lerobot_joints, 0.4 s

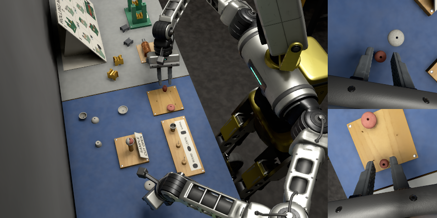R joints 111 80 -121 129 -82 63 -35, 331 -243 67, 6 34 -94, 99 -17 0, 26. L joints 97 52 -109 99 -81 52 -16, 499 178 56, 21 -36 -91, -87 -50 0, 31. Torso joints 405. Base. Camera 587 595 1119, -17 -55 -82, -96 29 0
{"right_j1.pos": 111.4, "right_j2.pos": 80.4, "right_j3.pos": -120.9, "right_j4.pos": 129.5, "right_j5.pos": -81.8, "right_j6.pos": 63.3, "right_j7.pos": -35.4, "right_grip.pos": 24, "left_j1.pos": 96.8, "left_j2.pos": 51.6, "left_j3.pos": -109.0, "left_j4.pos": 99.4, "left_j5.pos": -81.3, "left_j6.pos": 51.9, "left_j7.pos": -16.2, "left_grip.pos": 29, "t1.pos": 404.6, "forward.pos": 0.0, "left.pos": 0.0, "turn_left.pos": 0.0}

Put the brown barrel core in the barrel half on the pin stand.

{"right_j1.pos": 106.9, "right_j2.pos": 78.5, "right_j3.pos": -122.8, "right_j4.pos": 128.4, "right_j5.pos": -85.9, "right_j6.pos": 58.1, "right_j7.pos": -34.8, "right_grip.pos": 24, "left_j1.pos": 96.8, "left_j2.pos": 51.6, "left_j3.pos": -109.0, "left_j4.pos": 99.4, "left_j5.pos": -81.3, "left_j6.pos": 51.9, "left_j7.pos": -16.2, "left_grip.pos": 29, "t1.pos": 404.7, "forward.pos": -0.1, "left.pos": 0.0, "turn_left.pos": 0.0}
